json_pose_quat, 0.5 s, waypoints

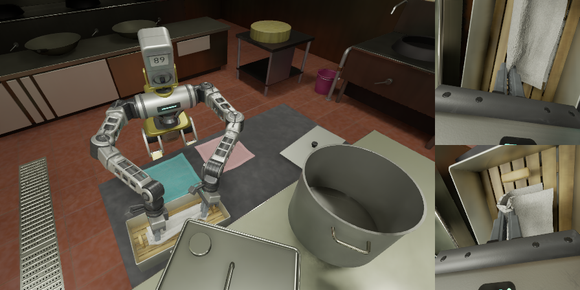R 639 -208 67, 27 -18 -95, -96 -11 -25, 5. L 619 -14 68, 27 -36 -89, -96 -10 -25, 4. Base. Camera 1072 -129 892, -67 27 -69, 39 92 -1
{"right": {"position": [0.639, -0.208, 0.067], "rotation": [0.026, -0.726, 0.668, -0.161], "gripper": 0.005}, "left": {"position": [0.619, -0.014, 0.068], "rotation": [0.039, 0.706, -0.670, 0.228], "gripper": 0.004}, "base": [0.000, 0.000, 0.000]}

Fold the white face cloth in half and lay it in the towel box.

{"right": {"position": [0.667, -0.205, 0.043], "rotation": [0.041, -0.722, 0.669, -0.174], "gripper": 0.030}, "left": {"position": [0.647, -0.010, 0.044], "rotation": [0.021, 0.701, -0.671, 0.240], "gripper": 0.030}}
